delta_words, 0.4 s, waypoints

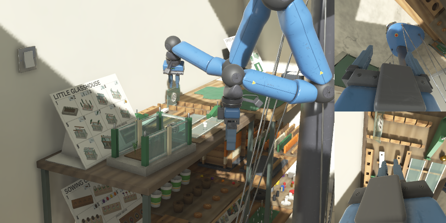R 37 569 2440, 4 92 38, 99 2 -15, 20. L 214 579 1655, 0 100 0, 8 0 100, 94. Base. Camera 734, 0 28 96, 100 -1 0

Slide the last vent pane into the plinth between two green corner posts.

R right 1 up 3 away 146 tipnear 2 cw 20 tipleft 1 L right 0 B500500500
